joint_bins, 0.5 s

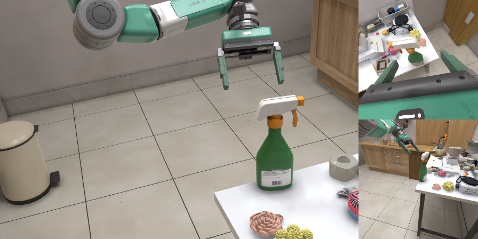R joints -1 33 -98 99 -16 -112 104, 304 340 233, 75 -18 -63, -22 -97 2, 110. Torso joints 366. Camera 1094 -8 648, -85 18 -50, 27 96 -10

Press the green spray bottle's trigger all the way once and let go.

56 133 157 30 108 148 174 255 127
